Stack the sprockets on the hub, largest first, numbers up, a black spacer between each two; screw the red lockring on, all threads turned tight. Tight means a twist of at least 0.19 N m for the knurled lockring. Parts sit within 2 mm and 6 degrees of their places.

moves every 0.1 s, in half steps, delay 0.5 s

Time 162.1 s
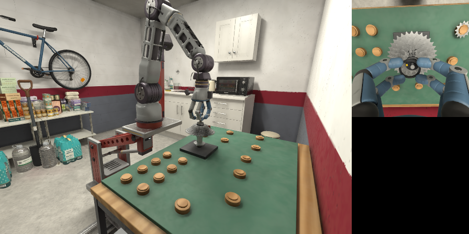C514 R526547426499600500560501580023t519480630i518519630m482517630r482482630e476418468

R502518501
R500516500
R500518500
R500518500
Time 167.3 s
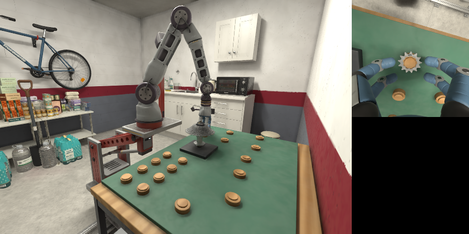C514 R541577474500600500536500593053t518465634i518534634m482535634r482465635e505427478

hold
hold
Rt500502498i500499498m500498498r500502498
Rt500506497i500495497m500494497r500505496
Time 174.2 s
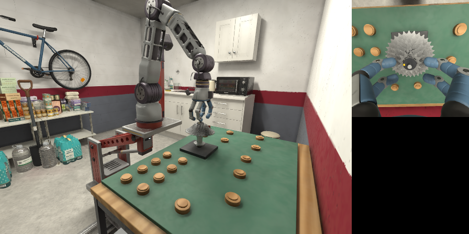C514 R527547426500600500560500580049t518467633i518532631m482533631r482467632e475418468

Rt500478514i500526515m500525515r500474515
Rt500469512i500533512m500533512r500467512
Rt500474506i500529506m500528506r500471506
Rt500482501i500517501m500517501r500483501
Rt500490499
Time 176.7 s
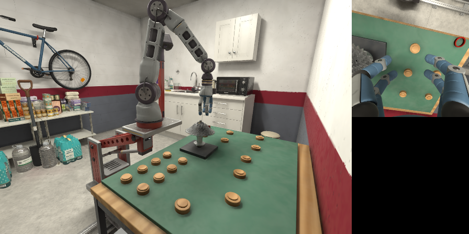C514 R541548472499600499537501593064t518456647i518536647m482536647r482465646e475417480

R527550591503480499500t500501500i500499500m500499500r500501500
R525550583502486501500t500501500
R521548571500492500500i500506501
R516544556501496498500
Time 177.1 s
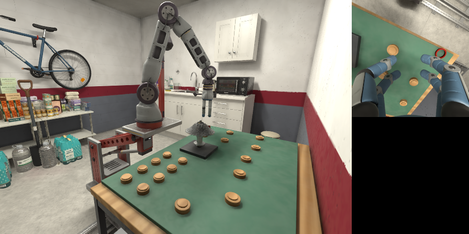C514 R547556492500600499516501599046t518467647i518529647m482529647r482471646e486419485

R511538539
R507530523
R505520512
hold
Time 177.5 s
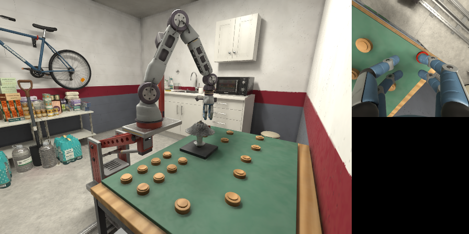C514 R552566510499600500504500600038t518471646i518525646m482525646r482474646e499425494

R500502500
hold
hold
R500510500
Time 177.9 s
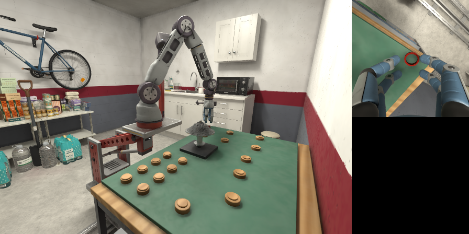C514 R554573517500600500503500600039t518472646i518527646m482527647r482473646e507430501

R502522501
R501536503
R501540503
R500534500
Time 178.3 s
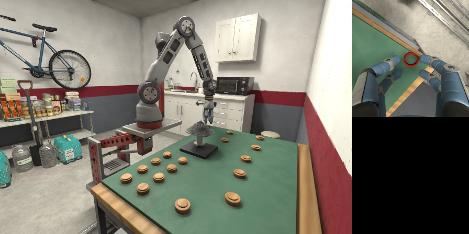C514 R554573517500600500503500600039t518472646i518527646m482527647r482473646e508430501

R500524500
R500514500
hold
Rt500501500i500499500m500499500r500501500
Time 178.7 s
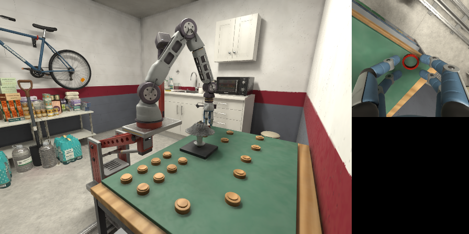C514 R554578518500600500503500600039t518472646i518527646m482527647r482473646e512432502

Rt500504500i500495500m500495500r500504500
Rt500508500i500492500m500492500r500508500
Rt500511500i500490500m500490500r500510500
Rt500503499i500496499m500494499r500503499
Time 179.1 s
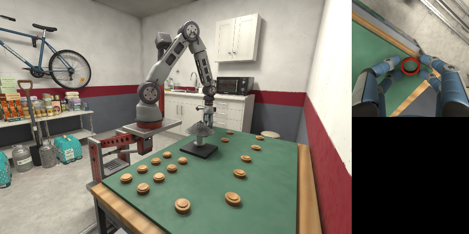C514 R555582518500600500503500600039t518472646i518527646m482527646r482473646e516435504

Rt500502499i500496499m500492498r500503499
Rt500502499i500495499m500491498r500504499
hold
hold
hold
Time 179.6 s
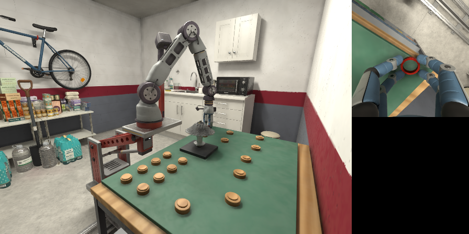C514 R555582518501600500502500600024t518480646i518520647m482525647r482480646e516435504

R500492500
R500482500
R499472497
R496468491
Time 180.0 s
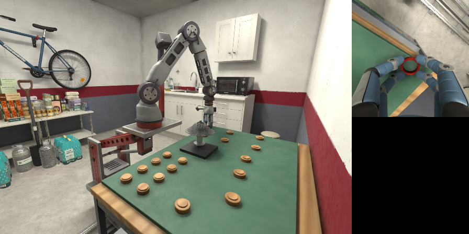C514 R555583518500600500503500600022t518480646i518518646m482519646r482481646e516435504

R492462474
R489458461
R484452441500496500500
R480446428500494500500
R474446415499488502500
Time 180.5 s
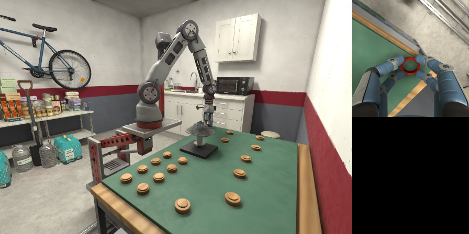C514 R555580518500600500503500600022t518480646i518518646m482519646r482481646e513434503

R473446409499482502500
R471450404497478501500
R471452404498474499500
R472454402498470499500
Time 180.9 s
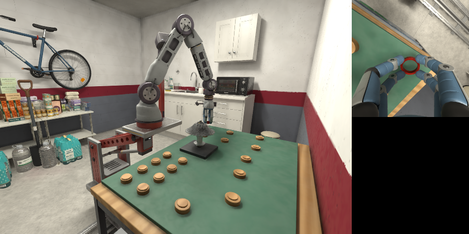C514 R552571510500600500502500600022t518480646i518518646m482519646r482481646e505428497

R470456401499468502500
R472460399497468501500
R472462399497468501500
R470464398497468501500
